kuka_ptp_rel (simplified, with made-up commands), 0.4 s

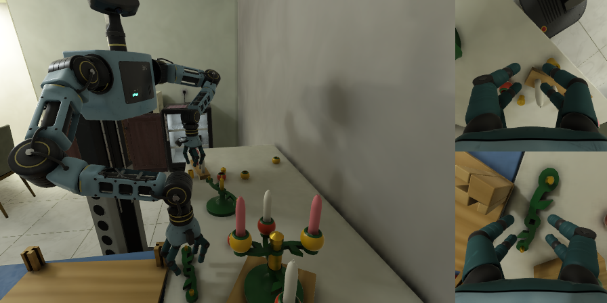R joints 10 49 -26 90 49 -79 -29, 418 -371 46, 0 0 -100, 69 72 0, 50, tips 19 -33 131, 19 33 131, -19 33 131, -19 -33 131. L joints 80 44 -125 133 -127 66 -112, 262 134 112, 1 -1 -100, -85 53 -1, 32, tips 19 25 131, 19 -24 131, -19 -24 131, -19 24 131. Torso joints 834. Base. Camera 635 -799 532, -20 91 -35, 98 21 -2

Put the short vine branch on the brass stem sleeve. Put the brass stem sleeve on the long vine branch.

R: PTP_REL {A1 0.10, A2 -0.07, A3 -0.03, A4 -0.21, A5 0.01, A6 0.02, A7 -0.13}
L: PTP_REL {A1 -9.14, A2 5.64, A3 -1.35, A4 -1.36, A5 -10.87, A6 -1.36, A7 -22.39}
L: GRIP(32.6)
